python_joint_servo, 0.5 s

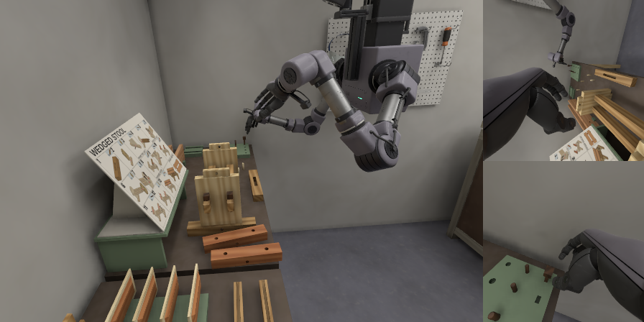R joints 18 15 91 -26 -90 90, 538 -481 923, 33 -6 -94, -3 -100 6, 23, tips 15 20 125, 23 72 125, 5 43 74, -11 40 66, -27 38 59. L joints 40 45 117 97 -94 -78, 525 277 1204, 67 -25 -70, 35 94 0, 46, tips 15 -16 124, 23 -77 125, 5 -77 125, -14 -78 122, -35 -78 109. Torso joints 624. Base. Camera 619 1123 1416, -2 -91 -40, -100 4 -5
right.servo_j([0.322, 0.256, 1.591, -0.455, -1.579, 1.576])
right.gripper.move(0.023)
right.move_thumb(0.015, 0.020, 0.125)
right.move_index(0.023, 0.072, 0.125)
right.move_middle(0.005, 0.043, 0.074)
right.move_ring(-0.011, 0.040, 0.066)
right.move_little(-0.027, 0.038, 0.059)
left.servo_j([0.707, 0.780, 2.036, 1.700, -1.641, -1.358])
left.gripper.move(0.046)
left.move_thumb(0.015, -0.016, 0.124)
left.move_index(0.023, -0.077, 0.125)
left.move_middle(0.005, -0.077, 0.125)
left.move_ring(-0.014, -0.078, 0.122)
left.move_little(-0.035, -0.078, 0.109)
torso.move(0.624)
base.move(0.000, 0.000, 0.000)

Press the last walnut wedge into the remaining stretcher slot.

right.servo_j([0.304, 0.231, 1.608, -0.527, -1.469, 1.227])
right.move_index(0.022, 0.073, 0.126)
left.move_middle(0.005, -0.078, 0.125)
left.move_ring(-0.013, -0.078, 0.122)
left.move_little(-0.034, -0.077, 0.110)
